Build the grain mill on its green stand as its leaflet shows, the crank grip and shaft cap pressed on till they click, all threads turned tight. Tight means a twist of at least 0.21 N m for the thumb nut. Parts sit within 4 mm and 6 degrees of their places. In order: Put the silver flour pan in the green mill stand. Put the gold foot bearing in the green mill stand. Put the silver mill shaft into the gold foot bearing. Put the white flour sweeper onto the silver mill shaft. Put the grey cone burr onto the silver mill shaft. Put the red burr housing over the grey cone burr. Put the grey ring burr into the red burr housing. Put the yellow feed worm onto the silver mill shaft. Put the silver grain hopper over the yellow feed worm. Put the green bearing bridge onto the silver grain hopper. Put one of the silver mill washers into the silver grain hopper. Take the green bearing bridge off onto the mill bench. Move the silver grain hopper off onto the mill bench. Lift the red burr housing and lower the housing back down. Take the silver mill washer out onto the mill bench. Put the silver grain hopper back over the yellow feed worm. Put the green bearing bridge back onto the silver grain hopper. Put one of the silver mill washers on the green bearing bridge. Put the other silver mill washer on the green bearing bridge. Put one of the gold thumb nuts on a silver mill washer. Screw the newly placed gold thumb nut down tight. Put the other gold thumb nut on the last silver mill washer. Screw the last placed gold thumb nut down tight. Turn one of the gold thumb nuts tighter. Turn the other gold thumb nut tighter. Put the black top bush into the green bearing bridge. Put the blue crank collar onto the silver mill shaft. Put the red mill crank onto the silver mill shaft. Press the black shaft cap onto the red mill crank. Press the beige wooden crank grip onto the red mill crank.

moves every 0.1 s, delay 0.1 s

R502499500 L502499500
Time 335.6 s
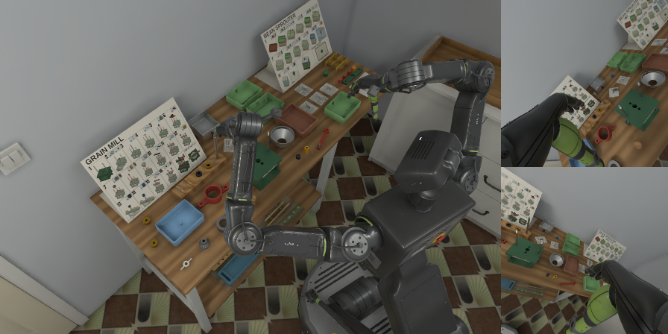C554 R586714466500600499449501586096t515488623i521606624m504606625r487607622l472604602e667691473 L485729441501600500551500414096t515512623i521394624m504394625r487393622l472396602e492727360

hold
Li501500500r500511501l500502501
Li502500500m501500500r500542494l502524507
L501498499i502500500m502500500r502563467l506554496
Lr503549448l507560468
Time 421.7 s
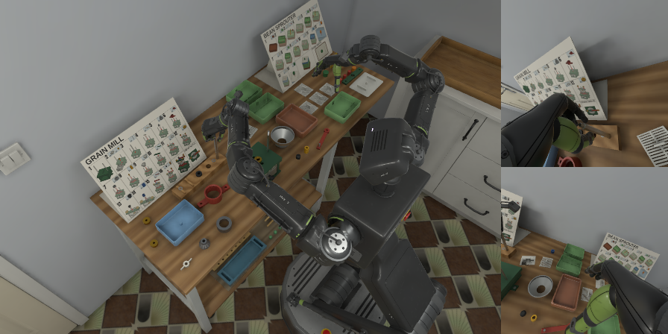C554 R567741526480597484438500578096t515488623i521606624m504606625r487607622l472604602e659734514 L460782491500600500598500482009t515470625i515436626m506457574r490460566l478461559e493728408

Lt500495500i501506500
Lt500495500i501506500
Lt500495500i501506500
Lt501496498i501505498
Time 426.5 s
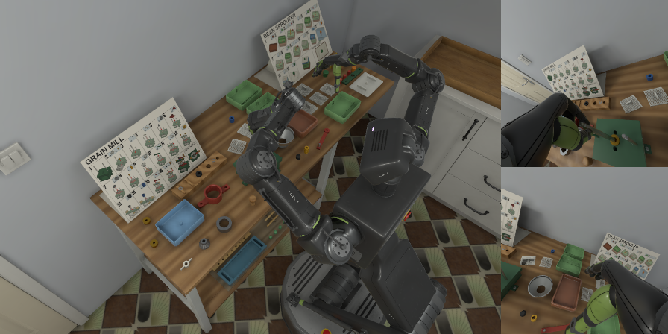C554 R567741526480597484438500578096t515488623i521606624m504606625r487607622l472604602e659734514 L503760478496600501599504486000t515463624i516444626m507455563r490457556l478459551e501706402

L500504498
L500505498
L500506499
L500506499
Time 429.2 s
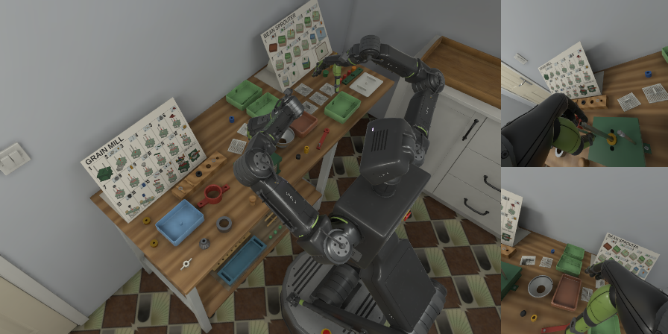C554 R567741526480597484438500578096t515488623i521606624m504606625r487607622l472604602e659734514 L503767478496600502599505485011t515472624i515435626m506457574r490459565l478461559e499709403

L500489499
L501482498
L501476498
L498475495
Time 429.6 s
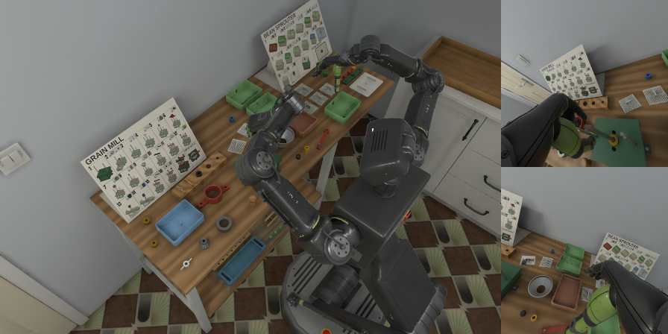C554 R567741526480597484438500578096t515488623i521606624m504606625r487607622l472604602e659734514 L503761478495600502599505485020t515478624i515429626m506457574r490460566l478461559e500707402

L493478491501500499500
L486487483503501499500
L478499474505502499500e479501467
L471511467506502498500e473507457
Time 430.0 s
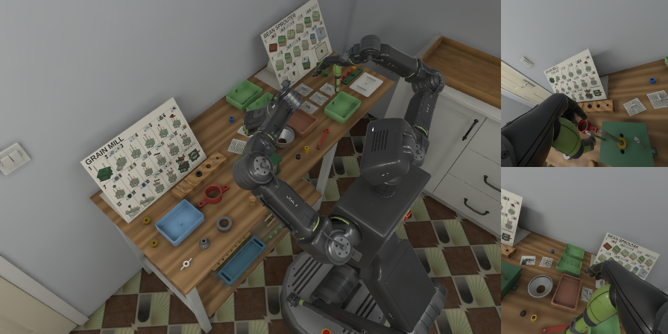C554 R567741526480597484438500578096t515488623i521606624m504606625r487607622l472604602e659734514 L499754473496600505599504484021t515478624i515428626m506457574r490460566l478461559e499704396

L467518463507502497500e471514451
L466522462507503497500e472520448
L466522462508503497500e476524446
L466523461508503498500e481526443
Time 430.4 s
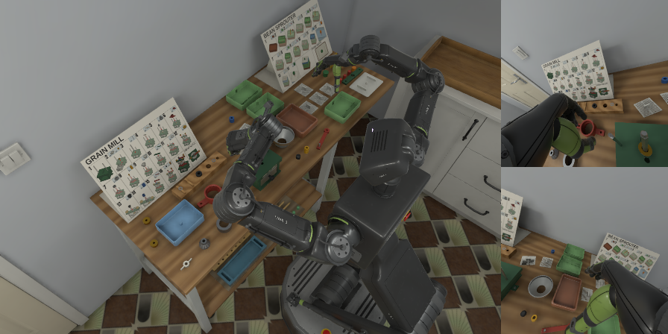C554 R567741526480597484438500578096t515488623i521606624m504606625r487607622l472604602e659734514 L486761460500599514598503481021t515478624i515428626m506457574r490460566l478461559e486710375

L466523461507503498500
L467522462507502497500
L466523462508502497500
L466522462508502498500
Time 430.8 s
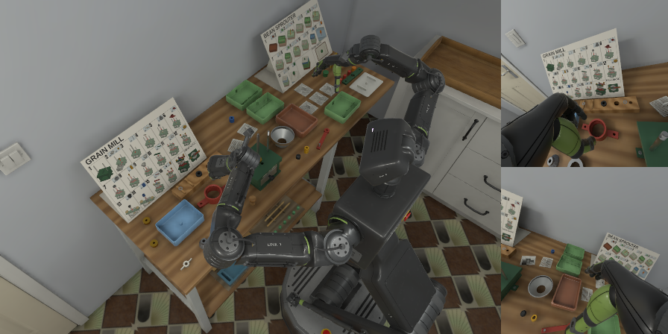C554 R567741526480597484438500578096t515488623i521606624m504606625r487607622l472604602e659734514 L470772442505596527597501477021t515478624i515428626m506457574r490460566l478461559e480723350

L466522462507503498500e510529447
L466522462507503497500
L466522462508502497500
L467522463508502498500
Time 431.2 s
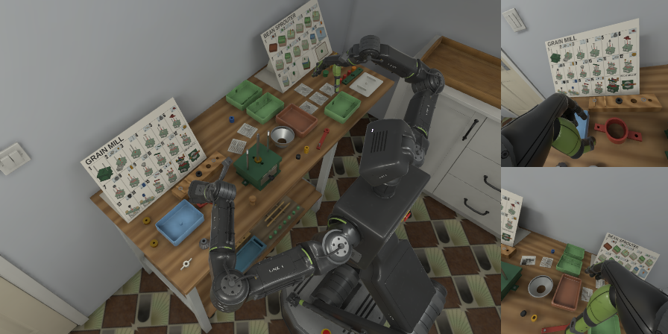C554 R567741526480597484438500578096t515488623i521606624m504606625r487607622l472604602e659734514 L456781428510593535596500473021t515478624i515428626m506457574r490460566l478461559e484737327

L467522463507503498500
L470519467506502498500
L475516473506501498500
L484510482504501499500
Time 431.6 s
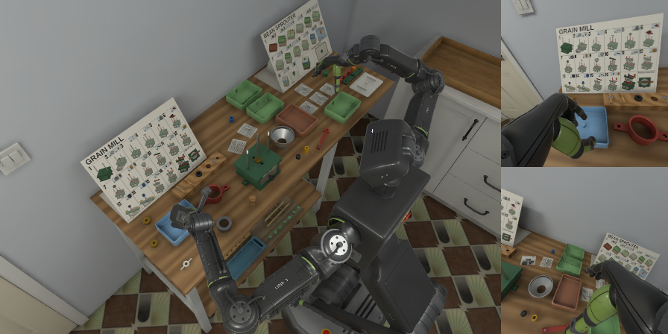C554 R567741525480597484438500578096t515488623i521606624m504606625r487607622l472604602e659734514 L442791412514588545595500470021t515478624i515428626m506457574r490460566l478461559e491746313

L494504492
hold
hold
hold
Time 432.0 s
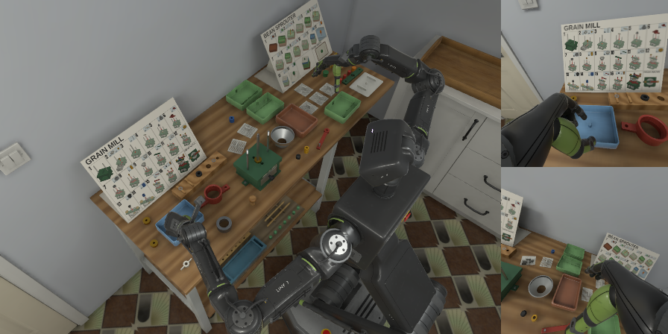C554 R567741525480597484438500578096t515488623i521606624m504606625r487607622l472604602e659734514 L438794408516587548595500469021t515478624i515428626m506457574r490460566l478461559e493748311

hold
hold
L501498501
L501498502
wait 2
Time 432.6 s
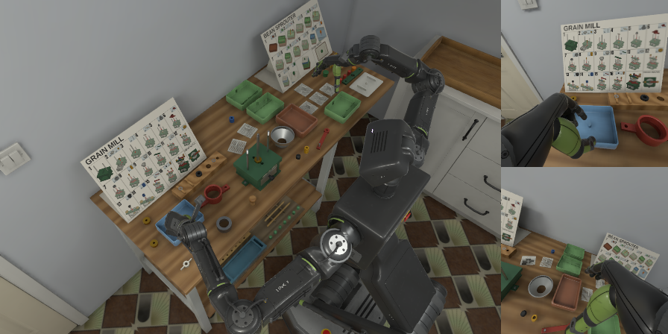C554 R567741525480597484438500578096t515488623i521606624m504606625r487607622l472604602e659734514 L438794408516587547595500469021t515478624i515428626m506457574r490460566l478461559e492748311

hold
B498497504
B492487514
B484474529
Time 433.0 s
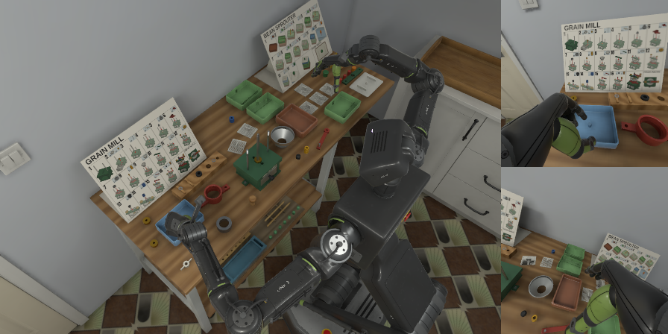C554 R567741525480597484437500578096t515488623i521606624m504606625r487607622l472604602e659734515 L438794408516587548595500470021t515478624i515428626m506457574r490460566l478461559e493748311

B478462542
B473455550
B471452553
B473454551
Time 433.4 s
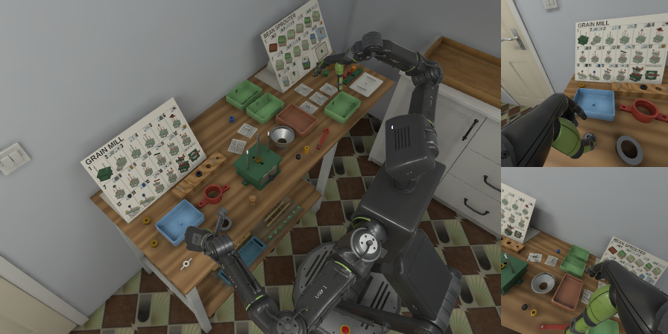C554 R570741527482597481428500569096t515488623i521606624m504606625r487607622l472604602e662734526 L458793393509587549598500483021t515478624i515428626m506457574r490460566l478461559e520748305

B477461544
B483472532
B491485517
hold
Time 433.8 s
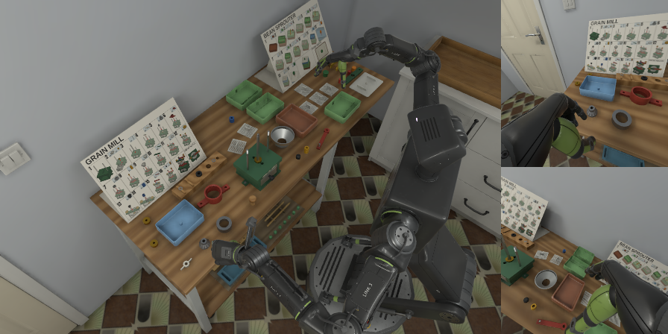C554 R572741529484597479420500560096t515488623i521606624m504606625r487607622l472604602e662734540 L477793383503587550600500494021t515478624i515428626m506457574r490460566l478461559e551748302

hold
hold
hold
hold
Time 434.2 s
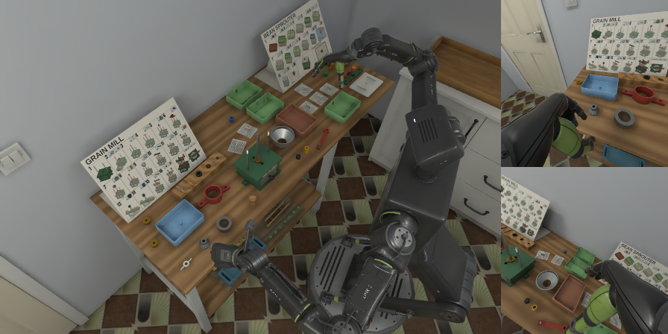C554 R570741528485597480420500560096t515488623i521606624m504606625r487607622l472604602e662734541 L475794382503587550600499495021t515478624i515428626m506457574r490460566l478461559e553748302

hold
L501499500
hold
hold
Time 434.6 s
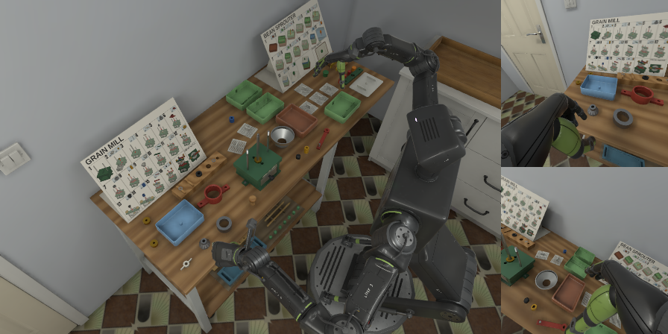C554 R571741528485597479420500560096t515488623i521606624m504606625r487607622l472604602e662734541 L476794382503587550600500495021t515478624i515428626m506457574r490460566l478461559e553748302

L499500499
L490503498
L480507497
L470511495
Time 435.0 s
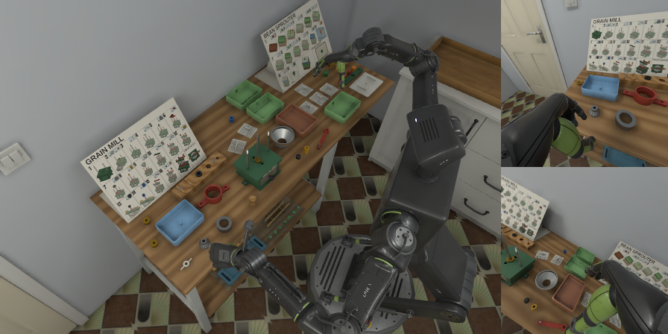C554 R571741528485597479420500560096t515488623i521606624m504606625r487607622l472604602e662734541 L473795381503587550600500495021t515478624i515428626m506457574r490460566l478461559e552748303

L463514494
L460515493
L459515493
L460515493
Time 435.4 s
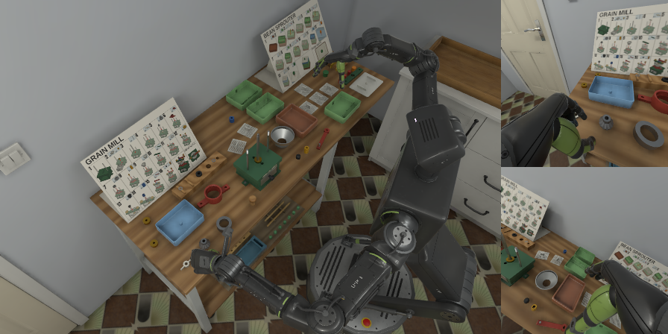C554 R571741528485597479420500560096t515488623i521606624m504606625r487607622l472604602e662734541 L459801379503587550600499494021t515478624i515428626m506457574r490460566l478461559e543747310

L461514493
L466511493
L474509495
L487505497
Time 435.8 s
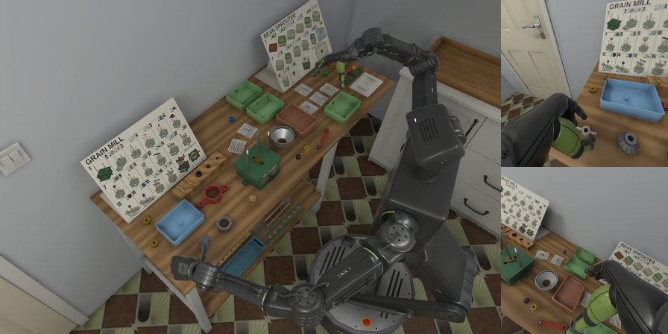C554 R570741528485597479420500560096t515488623i521606624m504606625r487607622l472604602e662734541 L442807376503587550600499494021t515478624i515428626m506457574r490460566l478461559e534750322

hold
hold
hold
hold
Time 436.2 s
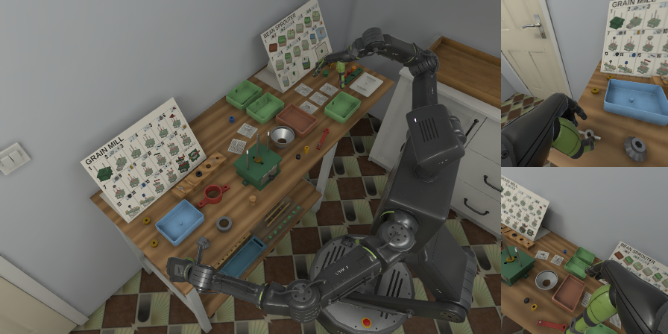C554 R571741528485597479420500560096t515488623i521606624m504606625r487607622l472604602e662734541 L438809375503587550600500495021t515478624i515428626m506457574r490460566l478461559e532752325

hold
L501506501
L501513501
L501517500
L501516500e498506504
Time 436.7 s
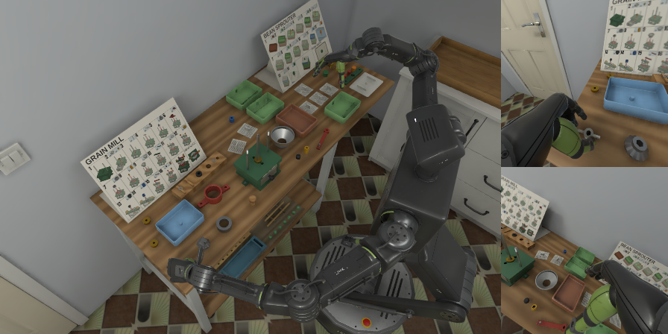C554 R571741528485597479420500560096t515488623i521606624m504606625r487607622l472604602e662734541 L438811375503587549600500495021t515478624i515428626m506457574r490460566l478461559e531754326

L501512500e497504504
L501508500
L501503500
hold
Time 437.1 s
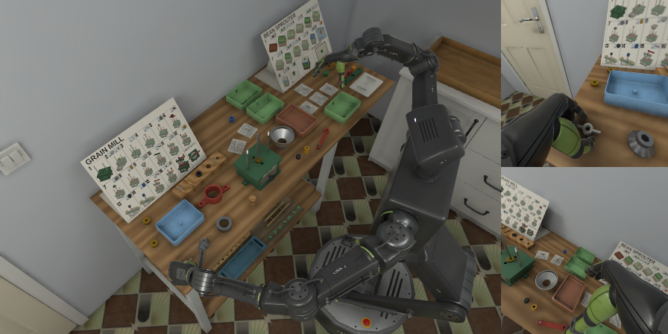C554 R570741528485597479420500560096t515488623i521606624m504606625r487607622l472604602e662734541 L438818375503587549600500495021t515478624i515428626m506457574r490460566l478461559e531756327

hold
L502500501t500495500i500505500
L502501501
Li500506500
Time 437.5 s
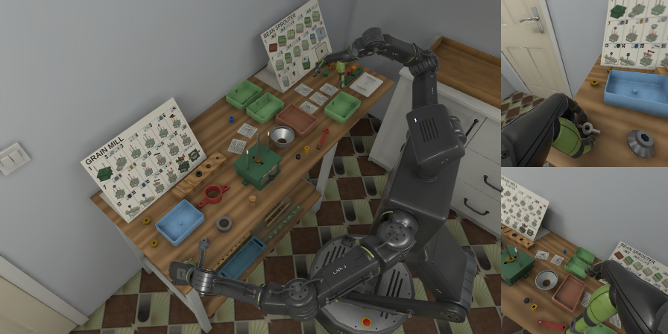C554 R571741528485597479420500560096t515488623i521606624m504606625r487607622l472604602e662734541 L438818375503587550600500495018t516476624i515430626m506457574r490460566l478461559e531756327

L501501500500501500500t499496500i500506500
Lt499496500i500506500
Lt499496500i500507499
Lt499496500i500507500
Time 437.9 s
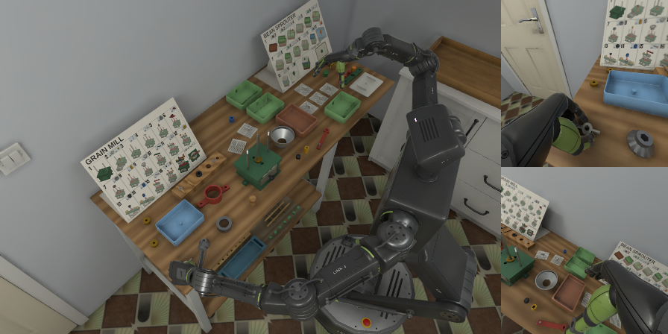C554 R571741528485597479420500560096t515488623i521606624m504606625r487607622l472604602e662734541 L438818376503587550600500494011t516472624i516436626m506457574r490460566l478461559e531756327

Lt499500500i500503500
L502500500t500495499i501506498m500500499
L503496501499499500500t501490497i502510496m500500497r500500497l501500498
L504489504t501486496i502513495
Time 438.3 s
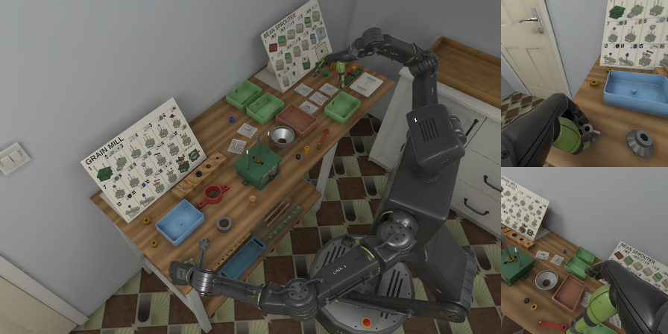C554 R570741528485597479420500560096t515488623i521606624m504606625r487607622l472604602e662734541 L439818376503587549600500494009t516472625i516439626m506457574r490460566l478461559e531756327

L508479510500497500500t500489497i501510497m500500497r500500497l501499497
L513472516500495500500t500493498i501505498m500500497r500500497
L517465524500493500500t500495499i501504499m500500497r500500497l500500498
L520462528500491500500t500494498i501506498m500500497r500500497l500500498
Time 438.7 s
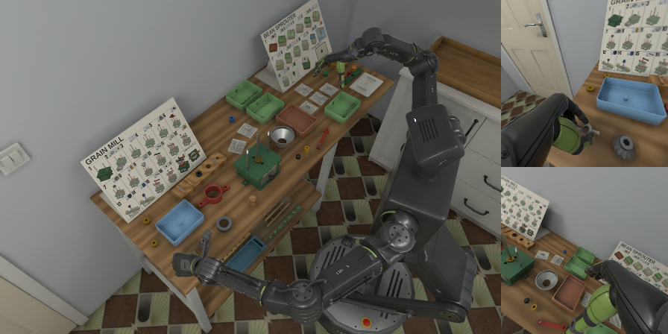C554 R571741528485597479420500560096t515488623i521606624m504606625r487607622l472604602e662734541 L442809381500587549600500500008t515471624i516439625m507456570r490460562l479460556e532750324

L522461531500491500500t501492498i501508498m500500497r500500497l500500498
L521462531500491500500t501491498i501509497m500500497l500499498
L521462531500491500500t501490498i501510497m500500497r500499498l500499498
L521461531500491500500t501489497i502512496m500500497l500499498
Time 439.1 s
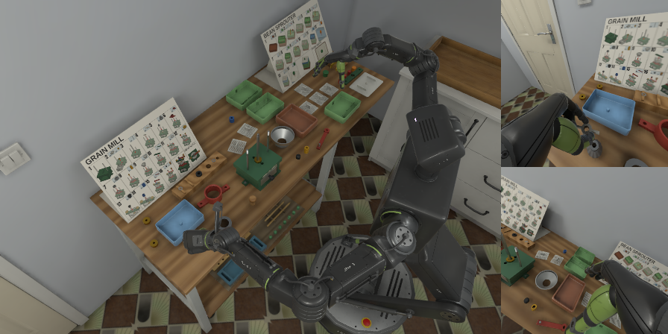C554 R571741528485597479420500560096t515488623i521606624m504606625r487607622l472604602e662734541 L451793395493587549599501513008t516471624i516439625m507456566r490460559l478459553e534739322

L521461530500491499500t501488496m500499498r500499498
L521461531501491499500m500499498r500499499l500499499
L521462531500491500500t501488497
L522461531500491500500r499499499
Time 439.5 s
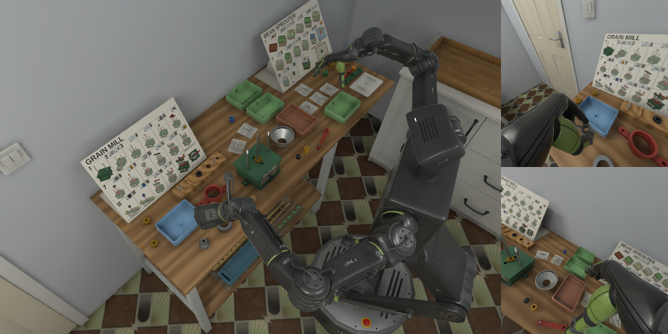C554 R571741528485597479420500560096t515488623i521606624m504606625r487607622l472604602e662734541 L459776408487587548596500527008t516470624i516440625m507455563r490459557l478458551e533732327

L522462531500491500500e496474526
L522464531500491500500e497473529
L523468533500491500500t501491498i501510497r500499499e498474533
L524475536500490500500t501489497i501511496e498476538
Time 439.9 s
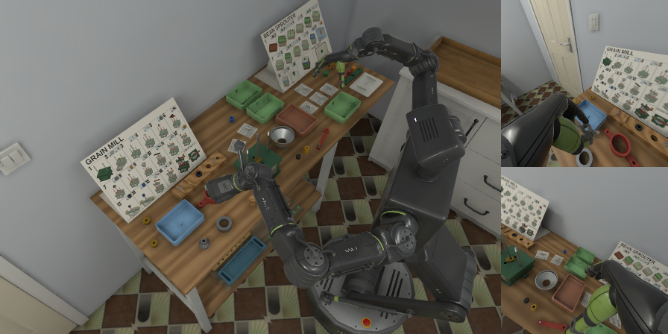C554 R571741528485597479420500560096t515488623i521606624m504606625r487607622l472604602e662734541 L468760422480587546592500540008t516470624i516440625m507455563r490458556l478458551e531721337

L526483539500489500500t501488497i501512496e498479544
L527491541500489500500t501489497i502510497e499482548
L529495543500488500500t501488497i502511497e501485553
L530497544500487500500t501490497i501510497e504488557
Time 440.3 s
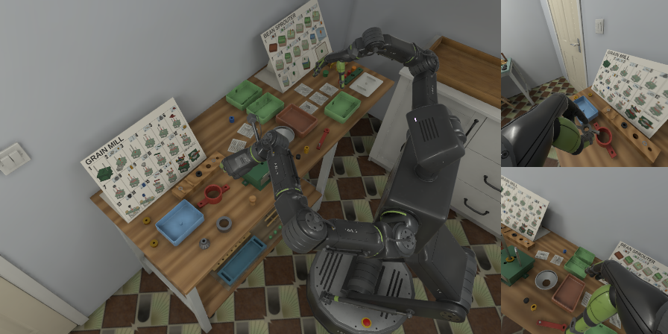C554 R571741529485597479420500560096t515488623i521606624m504606625r487607622l472604602e662734541 L478754438473587542585501553008t516470624i516440625m507455563r490457556l478458551e531712356

L529498543500487500500t501492498i501509497e508492558
L529498543500488500500t501490498i501510497e512495559
L529498543501488500500t501489497i502511496e515498560
L529499542501488500500t501488496i502512496e519502559
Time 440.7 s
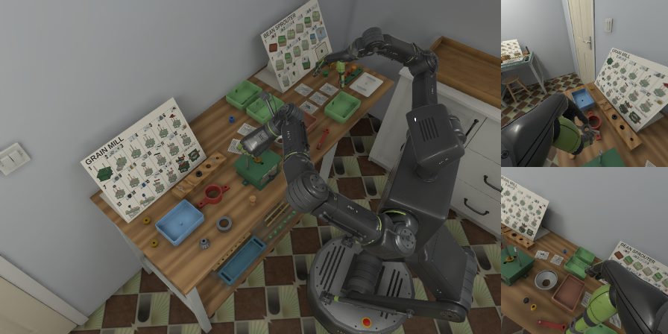C554 R571741529485597479420500560096t515488623i521606624m504606625r487607622l472604602e662734541 L492753460465587535572500570008t516471624i515440625m507455563r490457556l478458551e534708381

L526500538500489500500
L522501533500491500500t501488497
L515503522501494500500e510515534
L508504511501496500500e503514518
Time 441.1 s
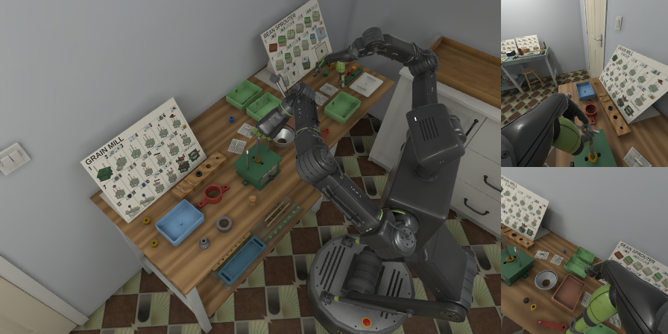C554 R571741529485597479420500560096t515488623i521606624m504606625r487607622l472604602e662734541 L502754476460587530560500580008t516470624i516440625m507455563r490457556l478458551e543710405

L503503503t501490497i502509497
Lt501494499i501505499
Lt500495499i500504499m500500501r500500501
Lm500500502r500500502l501501501
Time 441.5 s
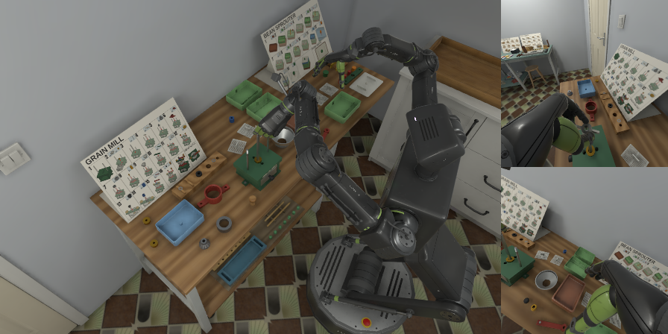C554 R571741528485597479420500560096t515488623i521606624m504606625r487607622l472604602e662734541 L503755478459587529558500582008t516471624i516439626m507455563r490457556l478458551e543713409

Lt500495499r500501502l501501502
Lm500500502
L500499497
L499499496
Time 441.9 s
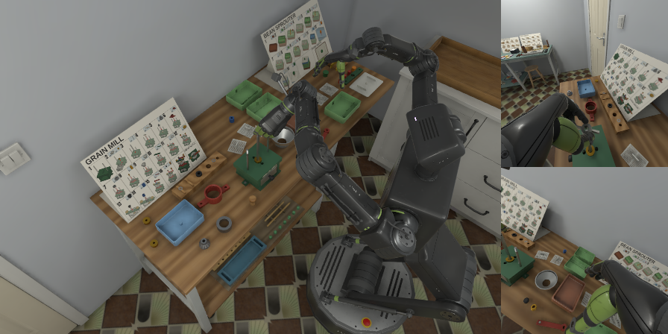C554 R571741529485597479420500560096t515488623i521606624m504606625r487607622l472604602e662734541 L503755478459586529558500582009t516471624i515439626m507455565r490458558l479459553e543713409

hold
hold
hold
L501501499500501500500
L501503499500503499500e495506498
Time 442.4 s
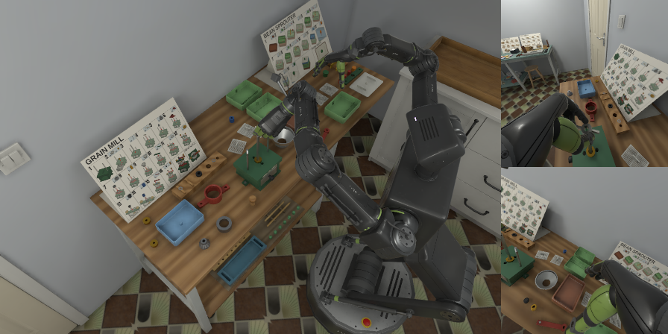C554 R571741529485597479420500560096t515488623i521606624m504606625r487607622l472604602e662734541 L503755477459586529558500582009t516471624i515439626m507455565r490458558l479459553e543713408

L500505498500504499500e492508496
L499505498501503499500e493508496
L500506498e494509499
L501507498e495510501
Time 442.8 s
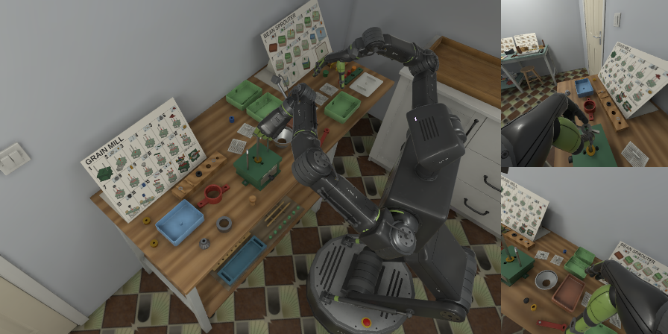C554 R571741529485597479420500560096t515488623i521606624m504606625r487607622l472604602e662734541 L503758478462587531561499579009t516471624i515439626m507455565r490458558l479459553e540716407

L501507499e496509501
L500507499e497509502
L500506498e496510501
L500505498e496510500
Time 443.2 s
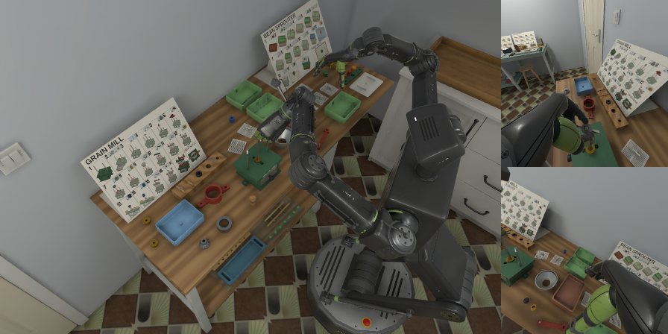C554 R571741529485597479420500560096t515488623i521606624m504606625r487607622l472604602e662734541 L503761478462587532562498579009t516471624i515439626m507455565r490458558l479459553e538720407

hold
L501500499
hold
L501499498
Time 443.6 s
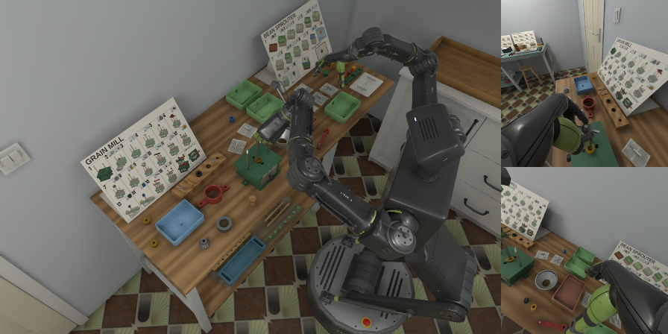C554 R571741529485597479420500560096t515488623i521606624m504606625r487607622l472604602e662734541 L503763478462587532562498579009t516471624i515439626m507455565r490458558l479459553e537722407

hold
L500501498
L500509499
L500519499
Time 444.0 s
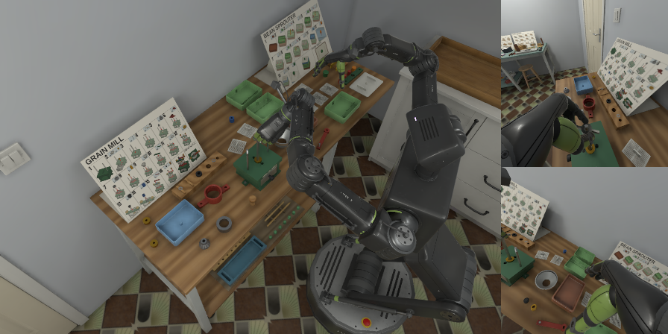C554 R571741529485597479420500560096t515488623i521606624m504606625r487607622l472604602e662734541 L503763477462587532562498579009t516471624i515439626m507455565r490458558l479459553e537722406

L500527499
L501530498
L501530498
L500531498e497515503
